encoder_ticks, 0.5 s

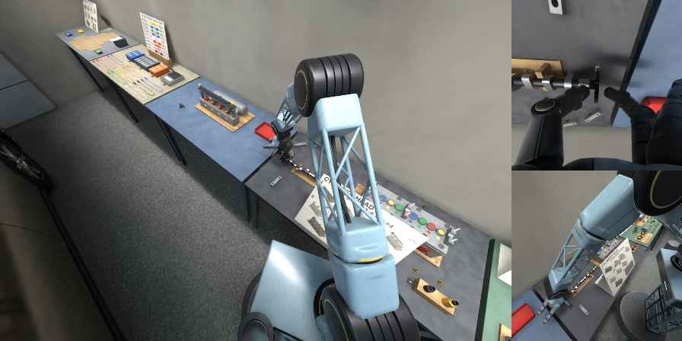R joints -32 51 -4 96 -20 25 -21, 741 322 86, 24 -8 -97, 35 94 1, 25, tips 0 -25 176, 30 125 157, 0 23 178, -30 123 159. Torso joints 638. Base. Camera 8 228 939, 54 20 -82, 35 -94 0
1682,2632,2005,3137,1816,2327,1806,25,0,-25,176,30,125,157,0,23,178,-30,123,159,638,0,0,2048

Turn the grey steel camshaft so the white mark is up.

1677,2633,2000,3136,1815,2328,1809,10,0,-16,176,30,124,158,0,16,178,-30,125,156,638,0,0,2048
